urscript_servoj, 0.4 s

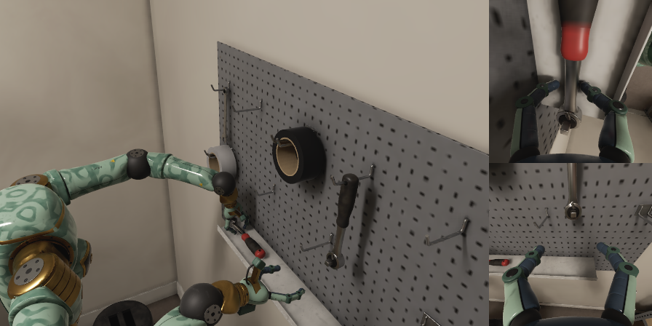R joints 112 101 -93 115 -104 32 -73, 408 -393 1384, 97 8 -22, 9 -100 1, 56, tips 0 -34 97, 0 33 97. L joints 95 11 -102 60 -90 70 -130, 528 19 1171, 26 -4 -96, -97 0 -26, 22, tips 0 16 96, 0 -17 97. Torso joints 587. Camera 92 -812 1896, 42 77 -47, 88 -48 0
servoj([1.9615, 1.7580, -1.6232, 2.0021, -1.8207, 0.5611, -1.2698]) # right
rq_move(83) # right
set_thumb([0.000, -0.034, 0.097]) # right
set_index([0.000, 0.033, 0.097]) # right
servoj([1.6615, 0.1912, -1.7884, 1.0397, -1.5782, 1.2299, -2.2762]) # left
rq_move(188) # left
set_thumb([0.000, 0.016, 0.096]) # left
set_index([0.000, -0.017, 0.097]) # left
set_torso([0.587])

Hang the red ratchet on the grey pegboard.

servoj([1.9612, 1.7557, -1.6233, 1.9999, -1.8206, 0.5613, -1.2695]) # right
rq_move(82) # right
servoj([1.6571, 0.1882, -1.7902, 1.0324, -1.5806, 1.2259, -2.2799]) # left
rq_move(217) # left
set_thumb([0.000, 0.013, 0.097]) # left
set_index([0.000, -0.010, 0.097]) # left
